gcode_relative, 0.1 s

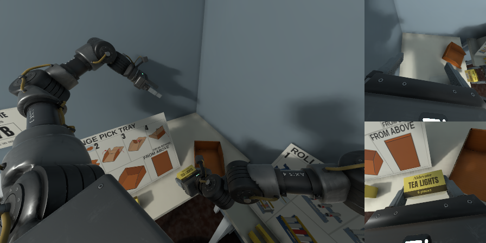R 368 221 79, 23 71 -67, 95 -32 -1, 81. L 543 545 324, 59 -42 -69, -58 -81 0, 106. Base. Head 38 38. Camera 119 53 606, 63 48 -61, 61 -79 0

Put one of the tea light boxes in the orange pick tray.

T1 G91 G1 X14.9 Y1.2 Z19.6 A-0.4 B-0.2 C-2.2 S72.0
